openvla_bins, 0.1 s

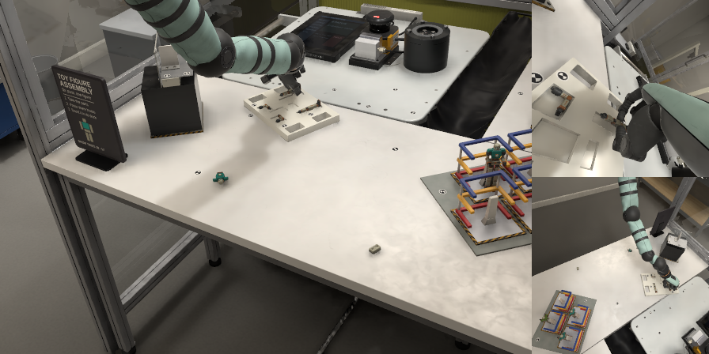R 78 -237 1692, 36 63 69, -33 -60 73, 0, tips 15 35 108, 22 55 109, 5 45 63, -12 43 56, -28 40 51. Base. Camera 847, -8 -80 -59

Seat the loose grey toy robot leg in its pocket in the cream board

128 130 129 128 127 128 0 128 128 128 128 128 128 128 128 128 128 128 128 128 128 128 128 128 128
